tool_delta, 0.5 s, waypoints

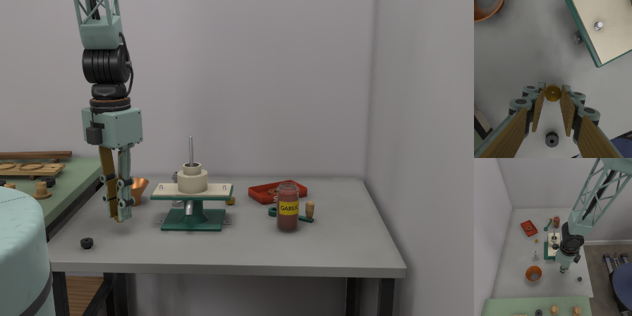R -285 452 1178, 0 100 1, 77 0 -64, 26. Base. Camera 512, 0 27 96, 100 1 0

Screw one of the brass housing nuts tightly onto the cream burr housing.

R567524414500499473474 B500500500
